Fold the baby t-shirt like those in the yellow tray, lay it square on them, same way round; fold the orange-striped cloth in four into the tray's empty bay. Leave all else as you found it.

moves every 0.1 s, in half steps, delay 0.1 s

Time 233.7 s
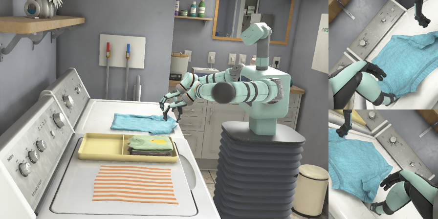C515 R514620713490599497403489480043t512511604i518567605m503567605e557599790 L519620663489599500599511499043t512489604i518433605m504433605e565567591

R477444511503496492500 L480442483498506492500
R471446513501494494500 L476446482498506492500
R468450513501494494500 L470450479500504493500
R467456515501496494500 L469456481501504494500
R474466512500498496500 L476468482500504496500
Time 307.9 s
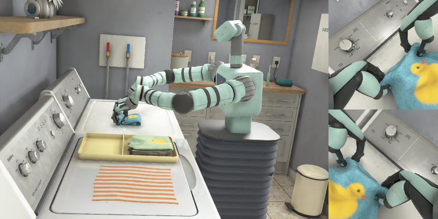C515 R452632698500598481402497481009t514532603i517553605m503553604e514587775 L455632670498598520600504493008t514468602i517448604m503447604e526585602

hold
R503500499 L500502500i500508498m500504499
Rt500512496 Lt500490497
Lm500504499
Rm501495499 Li499509497m500505499
Lt500489496
Ri499490497m500495498
Rm500495498
Li500510497
Rt500513495
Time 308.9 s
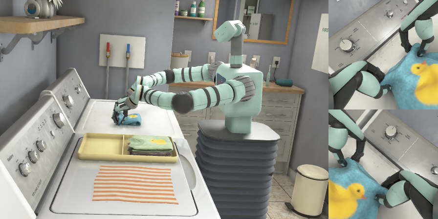C515 R452631698500598481402497481008t514531603i517552605m503551605e514587775 L455631670498598520600504493006t514468603i518449605m503449605e526585602

Lm501505498
Lt500488496
R502498501 L503498499
R502492501 L503492499
R503484499 L504486500
R504478500 L506480501t500488495m500505498
R506476501 L506476501
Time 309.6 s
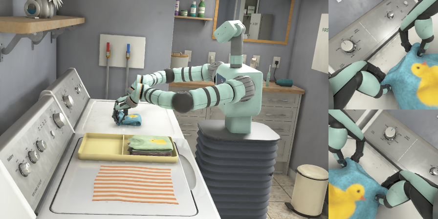C515 R453629698500598481402497481007t514531603i517552605m503550605e513586776 L455629670498598519600504493006t514468603i518449605m504450605e526584601

R507476500501498498500 L507474500499500497500
R509474501i500490496 L507474500m500505498
R509474501499498497500 L509476501
R512476500 L512476500499500497500
R513476501501498498500i500490497 L513476501
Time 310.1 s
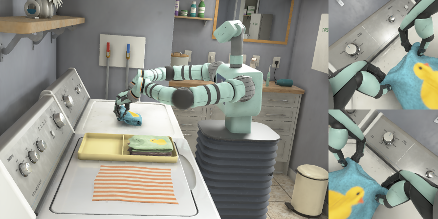C515 R454622698502598481402498480007t514531603i517551605m503550605e513582777 L457622670499598519600502493005t514468603i518449605m504450605e526580600

R513476501501498498500 L513476501
R513480501 L513478501501498498500
R511486502499500497500 L512484500
R509490501 L507490500
R504494500 L504496500
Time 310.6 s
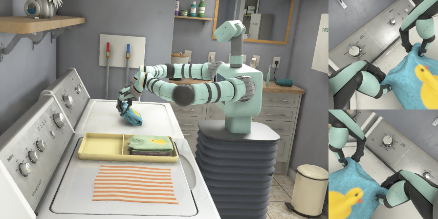C515 R457617699504598481402500479007t514531603i517551605m503550605e513579778 L460617670501598520600500494005t514468603i518449605m504450605e526576599

hold
L503500499
hold
R503498499500498500500 L503498499
R506492499 L504492500498500499500
R509482501501498498500 L509484501499500497500e498480499
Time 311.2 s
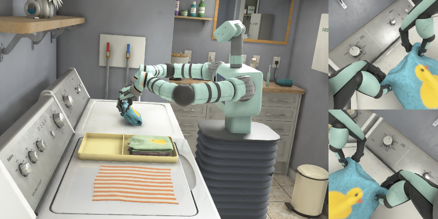C515 R458616699505598481402500478007t514531603i517551605m503550605e513578778 L460616670501598519600500494005t514468603i518449605m504450605e526575599

R515472502502498497500 L515472502500500496500
R520464503501498494500 L521464501500500493500
R522460502503498492500 L524458503500500493500
R525458501503496492500 L527458502500500493500
R529458502503496492500 L528458501500500493500
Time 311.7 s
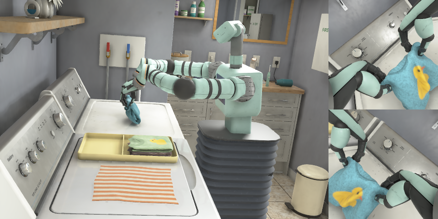C515 R462607699510598483403505477007t514531603i517551605m503550605e513573779 L465607671506598519600495494005t514468603i518450605m504450605e526569598

R531460503503498492500 L528458504500502493500
R533460504500498493500 L531460503498502492500
R534462502501498491500 L536462503498502492500
R536464503503498492500 L537464504501502491500
R538466503503498492500 L538466503501500491500
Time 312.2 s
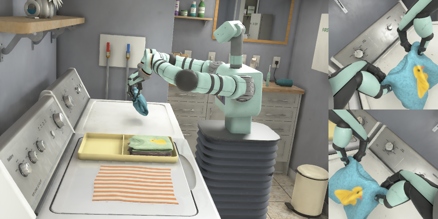C515 R471596700517597484404513475007t514531604i517551605m503550605e514564781 L474596671513597518599488493005t514468603i518450605m504450605e528560597

R540468504503498492500 L538470503500500493500
R540472504503500492500 L540474504500502493500
R543476503503500492500 L543476503498502492500
R546480502501498494500 L545478504498502492500
R545482504501498494500 L545482504500502493500t500487495
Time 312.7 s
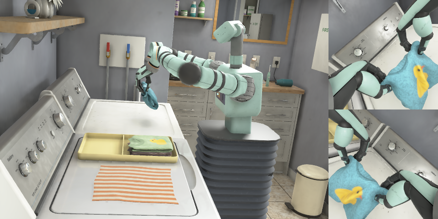C515 R482588701523596487405519474007t514531604i517551605m503550605e516556783 L485588672520596517598481492005t514468603i518450605m504450605e530553596

R542486505500498493500m500496498 L542486505501502494500
R534490502501498494500 L533490504500502496500i499510496
R522494502 L524494503499500497500
R511496502 L513498501499500497500
hold
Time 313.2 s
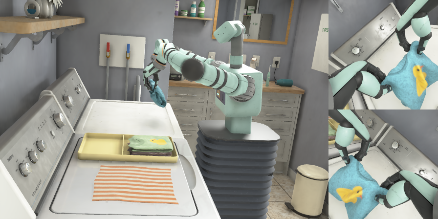C515 R491585702527595488407523473007t514531604i517551605m503550604e518552785 L493585673524595517597477491005t514468603i518450605m504451605e532548594

R503500499
hold
hold
hold
B500502500
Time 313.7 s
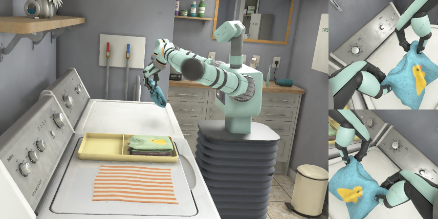C515 R491585702528595488407524473007t514531604i517551605m503550604e518552785 L494585673525595517597476491005t514468603i518450605m504451605e532548594

B500508500
L502500497 B500516500
B499526500
B499535500
B499542500
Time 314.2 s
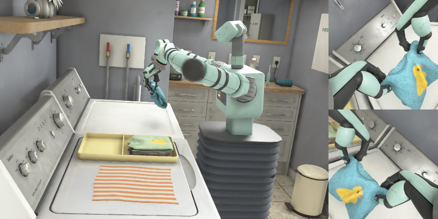C515 R492585694528595487407524473007t514531604i517551605m503550604e519552778 L494585665525595517597476491005t514468603i518450605m504451605e533548587

R503500495 B498549500
B498555500
B498559500
B498563501
B498566501
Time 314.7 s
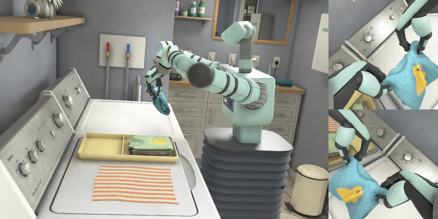C515 R495585664528595488407524473007t514531604i517551605m503550604e522552750 L498585635525595517597476491005t514468603i518450605m504451605e537548559

B498567500
B498568500
B498566500
B498563500
B499559500
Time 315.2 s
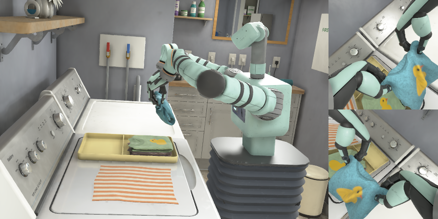C515 R500585626528595488407524473007t514531604i517551605m503550604e526552713 L502585597525595517597476491005t514468603i518450605m504451605e541548522

B499554501
B498548501
R502500504498500499500 B498541500
B499533500
B500524500
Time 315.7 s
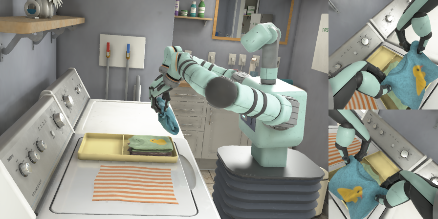C515 R503585598528595488407524473007t514531604i517551605m503550604e530552684 L506585570525595518597476491005t514468603i518450605m504451605e545548493

B500516500
hold
hold
hold
hold
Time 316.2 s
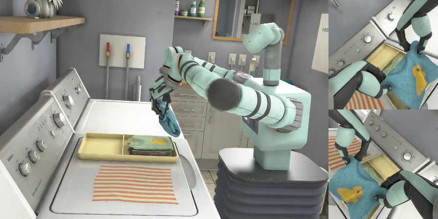C515 R504585593528595487407524473007t514531604i517551605m503550604e530552677 L506585565525595517597476491005t514468603i518450605m504451605e545548486

hold
hold
hold
hold
hold
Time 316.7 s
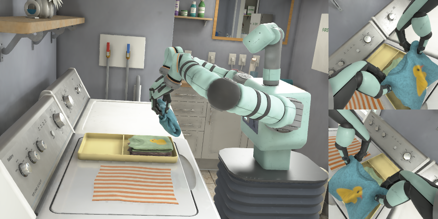C515 R504585593528595487407524473007t514531604i517551605m503550604e530552677 L506585565525595517597476491005t514468603i518450605m504451605e545548486

hold
hold
R500504500 L501504498
R497510498 L497510498
R494518499501500498500 L495516497501500498500
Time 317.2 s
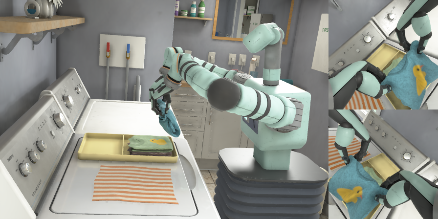C515 R503586593528595487407524473007t514531604i517551605m503550604e530552677 L506586565525595517597476491005t514468603i518450605m504451605e545548486

R491522499 L493522496499500497500
R489524498501498498500 L490524496499500497500
R489526498 L490526496
R489528498 L490528496
R489530498501498498500 L489528498501498498500
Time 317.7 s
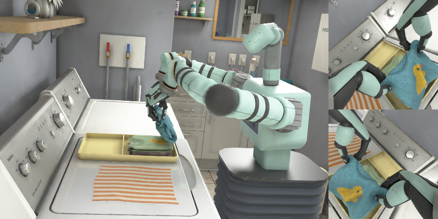C515 R500592593530595488407525472007t514531604i517551605m503550604e529556676 L503592564527595517596474491005t514468603i518450605m504451604e544552486

R488528500 L489528498499498497500
R488528500 L489528498
R489528498498500499500 L489528498
R488526500 L491528499
R488524500 L491524499
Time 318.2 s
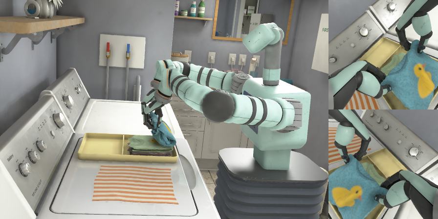C515 R496600593531594489408527471007t514531604i517551605m503550604e528561675 L499600563528594517596473492005t514468603i518450605m504451604e543557487

R491524499 L489522498
R494518499 L492518497
R496512500 L497512498
R499506502 L500506500
hold
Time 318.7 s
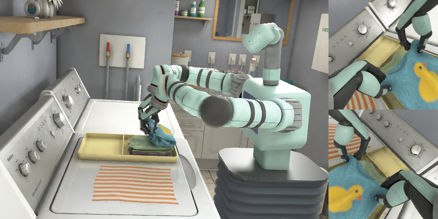C515 R494605592531594489408527471007t514531604i517551605m503550604e527565674 L497605563528594517596473492005t514468603i518450605m504451604e542561487

hold
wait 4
R501502498 L499502497
R499504497501502503500 L498506496
R498508496 L493508496501502503500
R496512495500504504500 L492510495501504506500
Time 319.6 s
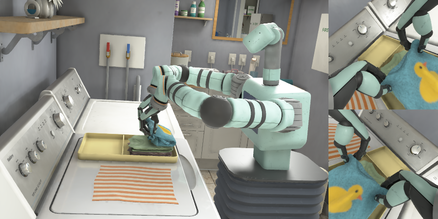C515 R493605592530595488408526472007t514531604i517551605m503550604e527566674 L496606563528594517596473492005t514468603i518450605m504451604e542561487

R496514495499504506500 L492514495500502507500
R496516495499504506500 L493516496500502507500
R495516497499504506500 L495516497500502507500
R497518498497504508500 L495516497500500507500
R498520499498504511500 L495518497501500510500
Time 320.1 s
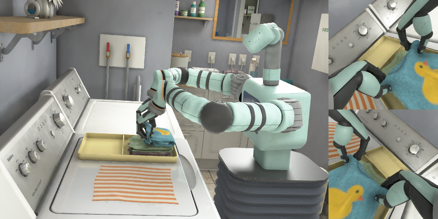C515 R491609591525596487406521475007t514531604i517551605m503550604e526568674 L493609561523596517597479489005t514468603i518450605m504451604e542565486

R498518499498502511500 L498520499501500510500
R500518500497502508500 L500518500501498510500
R501518503497502508500 L500516500501498510500
R501512503499502509500 L502514501500498507500
R502508501 L502510501
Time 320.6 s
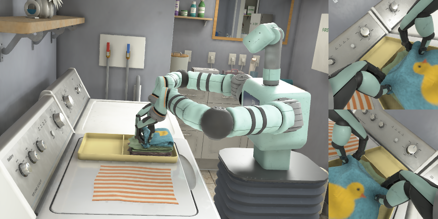C515 R490614591516597484403512477007t514531604i517551605m503550604e527572675 L492614561514597518599488490005t514468603i518450605m504451605e543569484

R503506499499500502500 L502506501501500503500
hold
R502504501
hold
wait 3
R500504500 L498504499
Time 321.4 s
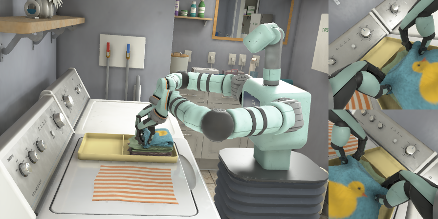C515 R490615591514598483403510478007t514531603i517551605m503550604e527573676 L492615561512598519599490491005t514468603i518450605m504451605e543570484

R497504501t500508497i500494498m500498499 L496504500t500492497i500506498m500502499
R496504500t499498500i500500499m500502500 L496504500t499502500i500499500m500497500
R496504500t499494501i500503500m500504501 L496504500499500502500t499506501i500497500m500496500
R496504500501500503500t498490501i500507501m500507501 L496504500t499511501i500492500m500492500
R496502500t498493501i500504501m500504501 L496502500t499507501i500495501m500497501
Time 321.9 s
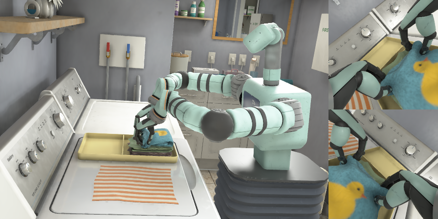C515 R489615591514598483403510478014t514527604i517554605m503554605e527573675 L491615561511598518599491491012t514473604i518448605m504447605e543570484

R497502501t498490500i500507500m500506500 L497502501t499511500i500491500m500494500
R497502501t498493500i500503499m500501499 L497500501t499507500i500496500m500498500
R497502501t498489500i500505500m500505500 L497500501501500503500t499509500i500495500m500494500
R497502501499500502500t499492500i500501500m500502500 L497500501t500502500i500498500m500497500
R497502501t499490500i500504500m500505500 L497500501t500502500i500496500m500495500
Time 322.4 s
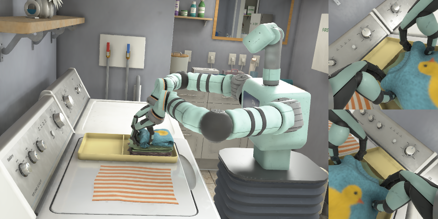C515 R487616591513598483403509478033t512516604i517561605m503560605e527574675 L489616561510598518599492491034t512486604i518438605m504439605e543571484

R497500501 L497500501t501500500
R498500499t499491500i500505500m500505500 L497500501t501503500i500496500m500495500
R498502499501502503500 L497500501499498502500t500502500i500498500m500497500
R497502501t500493499i500505500m500505500 L498500499t500504500i500496500m500495500
R497500501499500502500 L497500498t500502500i500498500m500498500
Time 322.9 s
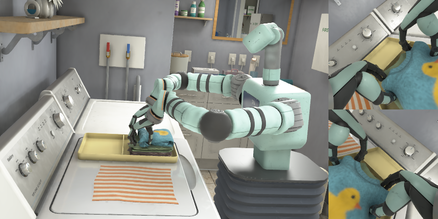C515 R486616591511598483403508478048t512506604i518566605m503566605e527574675 L488616561509598518599492491041t513488604i518434605m504434605e543571485

R497500501t500495499i500504500m500505500 L496500500t500505500i500495500m500495500
R497502501t500497500i500503500 L497500501501500503500
hold
R501500498t500500501 Lm500499500
Rt500502501
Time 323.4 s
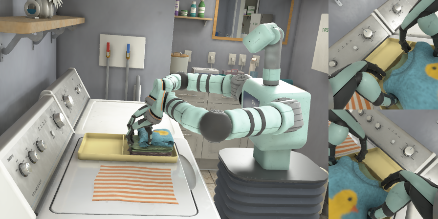C515 R485616591511598483403507478057t513502604i518571605m503571605e527574674 L487616561508598518599493491051t512493604i518429605m503428605e542571485

Rt500503501
R502500501t500498500i500505500m500505500 Lt500502500i500497500m500498500
R502496501 L502496501t500505500i500495500m500495500
R502488501501500503500t500497500 L503488499
R502480501 L501480498
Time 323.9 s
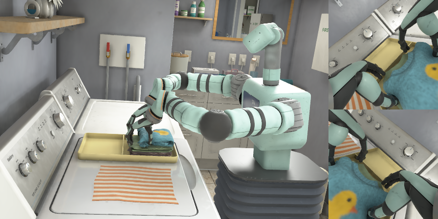C515 R485615591511598483403507478062t513501604i518576605m503576605e527574674 L487615561508598518599493492058t512496605i518425605m503425605e542571485

R503474502499500502500t499500500 L503474499501500503500
R505470503498500503500t500502500 L504470500500500504500
R506468501500500504500 L506468499500498504500
R508468503500500504500 L507468500500498504500
R511470502500500504500 L512470500501498506500
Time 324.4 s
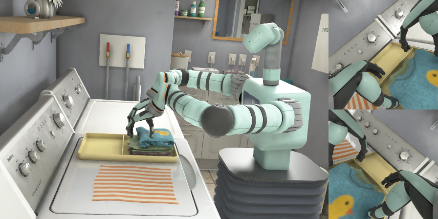C515 R485607591508598482402504478062t512502604i518576605m503577605e527570675 L487607561505598518600496492061t512498605i518424605m503423605e543567484

R512472503500502504500 L515472502
R514474504500500504500 L515474502501500503500
R511480505 L513480501501500503500
R510486504499500502500 L509486501
hold
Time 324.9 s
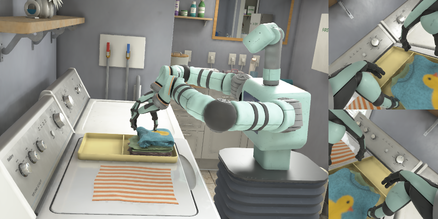C515 R488600592504598482402500478062t513502604i518576605m503577605e528566677 L490600561502598519600500493061t512498605i518424605m503423605e544563483

L503498499499500502500
hold
hold
R503504499t500503500i500497500m501497500 L502504501t500497500i500503500m500503500
R501508498501500498500t500509500i500491500m501492500 L501508503499500497500t500495500i500506500m500505500
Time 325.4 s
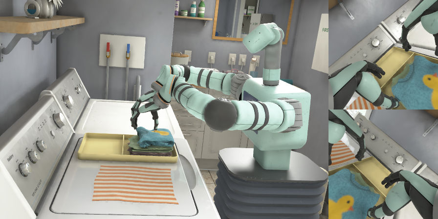C515 R488600592504598481402500478062t513502604i518576605m503576605e528565678 L490600561501598519600500493061t512498605i518424605m503423605e544562483

R499512497t500502500i500499500m500499500 L498512503m500505500
R498516499499500497500t500507500i500496500m500498500 L498516503499500497500t500495500i500505500m500505500
R498520499500500496500t500503500i500496500m500496500 L498520503500500496500t500496500i500504500m500505500
R499520497500498496500t500504500 L498522503500500496500t500499500i500501500m500501500
R501520498500498496500t500503500i500496500m500495500 L498522503500502496500t500493500i500505500m500502500
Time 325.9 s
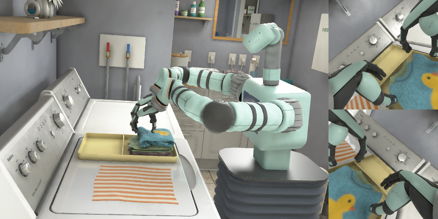C515 R487604592507598482402503478047t513510605i518568605m504570605e528567677 L489604562505598519600497493047t513491605i518432605m504431605e543564484

R501522498502500497500t500505500i500497500m500499500 L499520502t500499500i500501500m500501500
R501522498501500498500t501511499i500493499m500497499 L502520501499500497500t500493500i500505500m500503500
R502520501501500498500t500501500i500499500m500499500 L502522501499500497500t500501500i500498500m500501500
R502522501499500497500i500502500m500499500 L502522501499500497500i500498500
R500522500499500497500 L502522501m500499500
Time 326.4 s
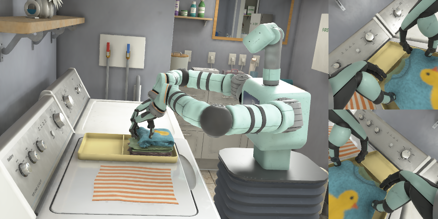C515 R487610591510598483403506478036t513516604i518563605m504566605e527570676 L489610562508598518599493492041t513487605i518434605m504433605e542567485

R500520500501498498500 L502520501501500498500
R502518501501498498500 L503518499
R503514499t500499500 L503514499
R503510499 L502510501498500499500
hold
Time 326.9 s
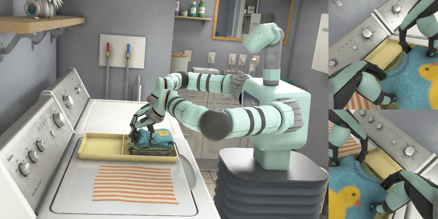C515 R487615591512598483403508477040t513514604i518566605m504566605e527573676 L489615562509598519599492492044t512489605i518433605m504432605e542570485

hold
L503500499
hold
Rt500501500i500499500m500499500 Lt500498500i500501500m500501500
Rt500502500 Lt500497500
R504502500t500509499i500495500m500497500 L504500500t501491499i500506500m500503500
Rt501515497i500491499m500495499 Lt501485498i500510499m500505499
R504500500t501517497i500489499m500494499 L504502500t501483497i499511498m500506499
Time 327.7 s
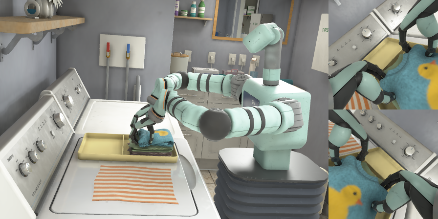C515 R487615591512598483403508477033t513518604i518563605m504564605e527574676 L489615562510598518599492492036t513484604i518436605m504434605e542570486

Rt501513497i500491498m500494499 L504502500t501486497i499510498m500507499
R503500502t500510497i500492498m500494499 L506500499t501490497i500507498m500507499
Rt500508498i500493498m500495499 L506500499t500493498i500506499m500506499
R504502500m500496500 L504500500t500494499i500506500m500505500
Ri500494499m500497500 L504500500i500505499m500503500
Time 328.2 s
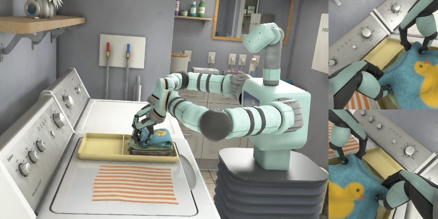C515 R488615592512598483403508477011t514531602i518553604m504556604e528574676 L490615562510598518599492492010t514468601i517447604m504444604e542570485

R504500500t500507498i500493499m500497500 L504500500t500494499i500506499m500504500
R504500500t500508498m500497500 L504502500t500493498i500507498m500504499
Ri499493498m500496499 L504502500i500508498
R504502500t500509497i499492498m500496499 L506500501t500492498m500503500
R506502501m500496499 L506500501m500503500
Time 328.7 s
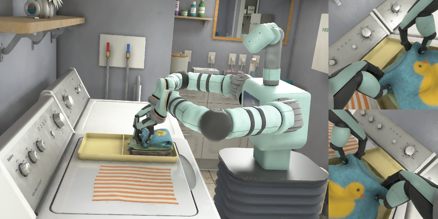C515 R488615592512598483403508477009t514532602i518553604m504553604e528574676 L491616562510598518599492492006t514467602i518449604m504448604e542570485

Rt500509497 Lt500492497i499508498
Rt500510497i500491497 Lt500491497i499509498m500504499
Rm500496499
Lt500490497i500510497
L503502499m500504499
Rt500511496i499490497
Lt501489496i499510497
hold
Rm500496498 Li499511496m501504498
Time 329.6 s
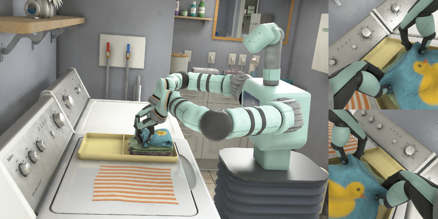C515 R489615592512598483403508477008t514532603i517552605m503552604e528574677 L491615562510598518599492492004t514467603i517449605m504450605e543570485

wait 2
R503498499 L503498499
R503494499501502503500 L503494499501500503500
R504490500500502504500 L504490500501500506500
R504486500499502506500 L504486500500500507500t500488496
R504484500498502511500 L504484500501498510500
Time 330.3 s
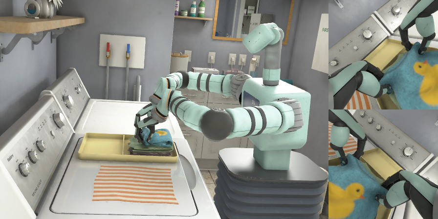C515 R489614592510598483403506478008t514532603i517552605m503552604e528573677 L491614562507598519600494492004t514467603i517450605m504451604e543570484

R506484501497502512500 L504484500502498513500
R506484501497502512500 L504484500502496513500
R504486500496502514500 L507486500500496514500
R504488500496502514500 L507488500500498514500
R507488500497502512500 L506488501502498513500
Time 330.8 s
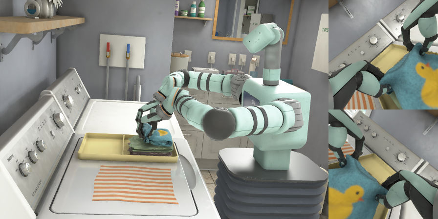C515 R489610592497598480402493480008t514532603i517552605m503552604e529572679 L492610562494598519600507495004t514467603i517450605m504451604e544569483

R507490500498502511500 L504490500501498510500
R504496500499502509500 L503494499500498507500
L503498499
hold
R503500499
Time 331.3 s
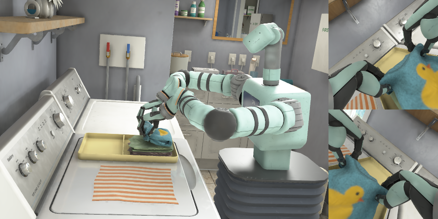C515 R490608592490597479403486481008t514532603i517552605m503552604e529572680 L492608562488597520599513496004t514466603i517450605m504451604e545569482

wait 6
R500500500499500502500t501509497i500492497m500497499 L500500500501500503500t500490496i500510497
R496500500498500503500t500502499i501496499m500499500 L497500501500500504500t500497499i500505499m500501500
R496500500500502504500t499492501i501504500m500505501 L497500501500498504500t499507501i500497500m499495501
R496500500500502504500m500504501 L496500500501498506500t499507501i500498500m499497501
R496498500500500504500t499488501i500508500m500508500 L496500500501500506500t499513501i500492500m500491501
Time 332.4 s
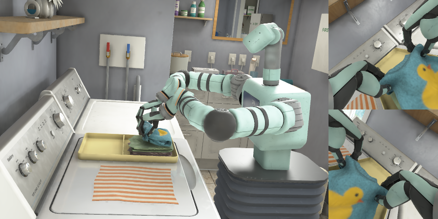C515 R489608592488597478403484482012t513529603i518553605m503553605e529573680 L491608563485597520599515497007t514469604i517449606m504449605e545569482

R497498498500500504500t500492501i500504500m500503500 L496500500500500504500t499507500i500497500m500498500
R496500500499502506500t500492500i500506500m500506500 L496500500500500504500t500507500i500494500m500494500
R496500500t500498500i500502500m500502500 L497500501500498504500t500501500i500499500m500499500
R497500501500500504500t500495500i500505500m500506500 L497500501501498506500t500505500i500494500m500494500
R496500500499500506500t500498500i500502500m500502500 L496500500501500506500t500501500i500499500m500498500
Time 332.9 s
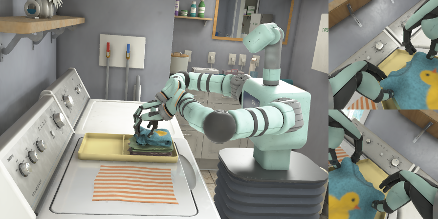C515 R487608591484596477403480483032t512517604i518561605m503561605e529574679 L489608562481596520598520498026t513480604i518441606m503442606e545570482

R497500498t500495500i500506500m500506500 L496500500500500504500t500506500i500494500m500494500
R497500498500502504500t500498500i500502500m500502500 L496500502500498504500t500502500i500499500m500499500
R496500500500502504500t500494500i500506500m500506500 L496500502500498504500t500507500i500494500m500494500
R496500500500500504500t500498500i500502500m500502500 L496500500500500504500t500502500i500499500m500499500
R496500500499500506500t500494500i500506500m500506500 L496500500501500506500t500506500i500494500m500494500
